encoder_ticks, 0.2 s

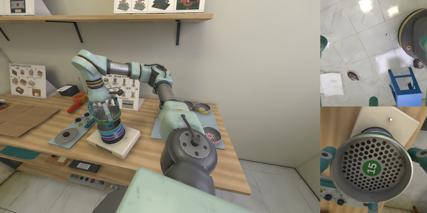R joints 100 64 -81 106 -131 135 89, 439 -372 207, 0 -1 -100, 10 100 -1, 113, tips 0 -68 147, 55 30 147, -55 30 147. L joints 21 120 -25 115 -92 93 -90, 282 518 214, 0 1 -100, 30 -95 -1, 142, tips 0 82 147, 71 -41 147, -71 -41 147. Torso joints 302. Base. Head -70 37. Camera 54 -81 552, 27 -75 -60, -94 -34 0
3188,2777,1123,3252,556,3582,3057,113,0,-68,147,55,30,147,-55,30,147,2285,3418,1765,3357,996,3103,1025,142,0,82,147,71,-41,147,-71,-41,147,302,0,0,2048,1253,2464

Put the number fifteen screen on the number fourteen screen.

3134,2770,1144,3268,561,3536,3104,98,0,-56,149,38,20,147,-40,21,147,2287,3418,1763,3358,996,3103,1025,142,0,82,147,71,-41,147,-71,-41,147,302,0,0,2048,1254,2464
